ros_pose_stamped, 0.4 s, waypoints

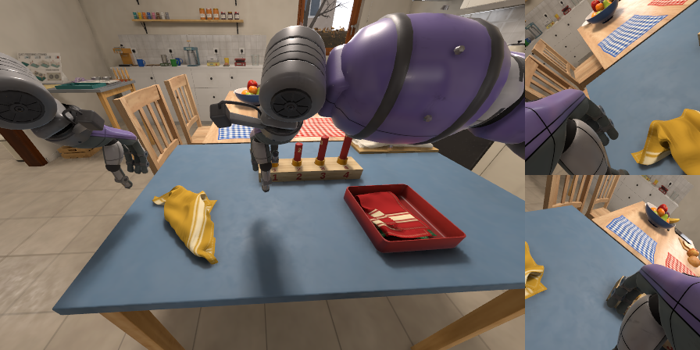R 552 -20 117, 0 0 -100, 99 12 0, 60, tips 15 9 124, 24 84 125, 6 84 125, -10 40 66. L 586 269 102, 0 0 -100, -100 4 0, 40, tips 15 -19 124, 21 -74 125, 4 -74 125, -12 -74 122. Base. Camera 235 -5 338, 82 -4 -57, -5 -100 0
right_pose: {position: {x: 0.5519, y: -0.0199, z: 0.1170}, orientation: {x: -0.663, y: -0.749, z: 0.000, w: 0.002}}
right_gripper: {position: 0.0597}
right_thumb: {thumb_x: 0.0146, thumb_y: 0.0094, thumb_z: 0.1237}
right_index: {index_x: 0.0242, index_y: 0.0840, index_z: 0.1249}
right_middle: {middle_x: 0.0065, middle_y: 0.0843, middle_z: 0.1250}
right_ring: {ring_x: -0.0098, ring_y: 0.0400, ring_z: 0.0657}
left_pose: {position: {x: 0.5863, y: 0.2689, z: 0.1023}, orientation: {x: 0.691, y: -0.723, z: 0.001, w: 0.001}}
left_gripper: {position: 0.0398}
left_thumb: {thumb_x: 0.0147, thumb_y: -0.0192, thumb_z: 0.1241}
left_index: {index_x: 0.0207, index_y: -0.0739, index_z: 0.1251}
left_middle: {middle_x: 0.0041, middle_y: -0.0741, middle_z: 0.1252}
left_ring: {ring_x: -0.0121, ring_y: -0.0744, ring_z: 0.1216}
base: {forward: 0.0000, left: 0.0000, turn_left: 0.000}

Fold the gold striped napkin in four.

right_pose: {position: {x: 0.5630, y: -0.0314, z: 0.1173}, orientation: {x: -0.674, y: -0.739, z: -0.001, w: 0.001}}
right_thumb: {thumb_x: 0.0147, thumb_y: 0.0095, thumb_z: 0.1238}
right_index: {index_x: 0.0242, index_y: 0.0842, index_z: 0.1249}
right_middle: {middle_x: 0.0065, middle_y: 0.0844, middle_z: 0.1250}
right_ring: {ring_x: -0.0099, ring_y: 0.0405, ring_z: 0.0656}
left_pose: {position: {x: 0.5976, y: 0.2593, z: 0.0927}, orientation: {x: 0.707, y: -0.707, z: 0.001, w: 0.001}}
left_gripper: {position: 0.0395}
left_thumb: {thumb_x: 0.0148, thumb_y: -0.0197, thumb_z: 0.1241}
left_ring: {ring_x: -0.0121, ring_y: -0.0745, ring_z: 0.1215}
base: {forward: -0.0001, left: 0.0000, turn_left: 0.000}
